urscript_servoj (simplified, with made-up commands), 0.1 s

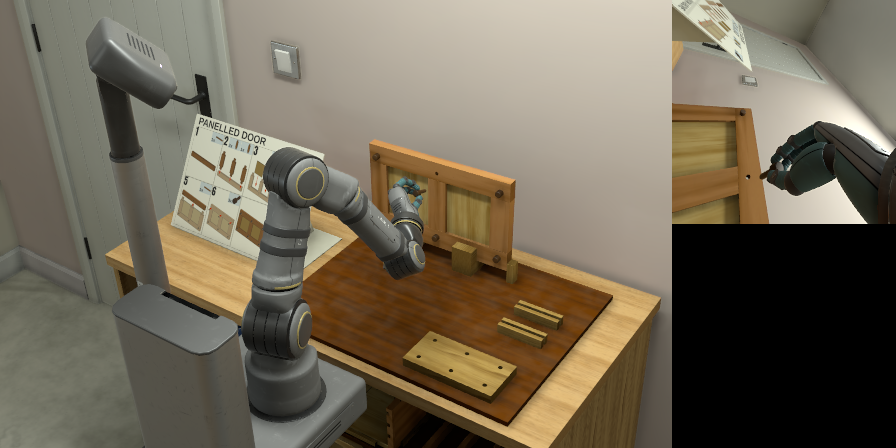R joints -17 15 -34 135 -43 -84 -14, 526 19 243, 96 9 -27, 14 70 70, 7, tips 13 28 104, 20 47 105, 5 48 105. Torso joints 574. Base. Camera -887 -927 1269, 65 53 -54, 60 -80 -6
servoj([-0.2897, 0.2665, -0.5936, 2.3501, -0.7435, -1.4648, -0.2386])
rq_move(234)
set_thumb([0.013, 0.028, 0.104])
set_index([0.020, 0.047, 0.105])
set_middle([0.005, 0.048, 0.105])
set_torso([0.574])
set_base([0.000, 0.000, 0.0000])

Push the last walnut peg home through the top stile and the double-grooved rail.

servoj([-0.3196, 0.5297, -0.5128, 2.2087, -0.4462, -1.6796, -0.3665])
rq_move(255)
set_thumb([0.015, 0.041, 0.100])
set_index([0.018, 0.040, 0.103])
set_middle([0.005, 0.042, 0.102])
set_torso([0.573])
set_base([0.000, 0.000, -0.0003])
